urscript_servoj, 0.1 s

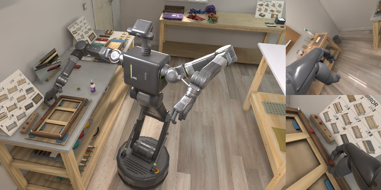R joints 41 91 -68 98 44 -43 76, 394 -584 52, 5 0 -100, 77 -64 4, 27, tips 15 26 124, 23 69 125, 7 68 125, -10 40 64, -22 39 59. L joints 27 128 -19 118 -50 49 172, 331 394 362, 0 0 -100, -95 30 0, 46, tips 15 -16 124, 24 -77 125, 6 -77 125, -10 -40 66, -22 -39 60. Torso joints 385. Base. Camera 1093 636 1119, -68 -40 -62, -52 85 1
servoj([0.7142, 1.5802, -1.1806, 1.7189, 0.7630, -0.7455, 1.3205]) # right
rq_move(182) # right
set_thumb([0.015, 0.026, 0.124]) # right
set_index([0.023, 0.069, 0.125]) # right
set_middle([0.007, 0.068, 0.125]) # right
set_ring([-0.010, 0.040, 0.064]) # right
set_little([-0.022, 0.039, 0.059]) # right
servoj([0.4733, 2.2327, -0.3283, 2.0640, -0.8642, 0.8506, 3.0048]) # left
rq_move(133) # left
set_thumb([0.015, -0.016, 0.124]) # left
set_index([0.024, -0.077, 0.125]) # left
set_middle([0.006, -0.077, 0.125]) # left
set_ring([-0.010, -0.040, 0.066]) # left
set_little([-0.022, -0.039, 0.060]) # left
set_torso([0.385])
set_base([0.000, 0.000, 0.0000])

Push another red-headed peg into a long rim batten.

servoj([0.7192, 1.5889, -1.1741, 1.7288, 0.7742, -0.7542, 1.3117]) # right
rq_move(184) # right
set_index([0.024, 0.068, 0.125]) # right
set_ring([-0.010, 0.040, 0.066]) # right
set_little([-0.021, 0.039, 0.059]) # right
set_index([0.024, -0.076, 0.125]) # left
set_little([-0.021, -0.039, 0.059]) # left
